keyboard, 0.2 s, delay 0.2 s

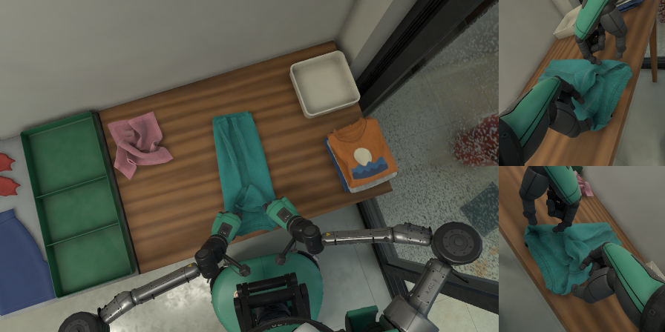R 80 1110 28, -5 100 5, -70 -7 72, 18, tips 15 24 124, 15 70 125, 6 44 74, -10 40 66, -21 39 59. L -46 1111 -8, 4 100 5, -41 7 -91, 18, tips 15 -23 124, 15 -70 125, 7 -44 74, -10 -40 66, -22 -39 60. Base. Camera 1164, 0 99 17, 100 0 0

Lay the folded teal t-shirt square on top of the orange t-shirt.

R> f2 w1 L> a1 f2 w1 x1
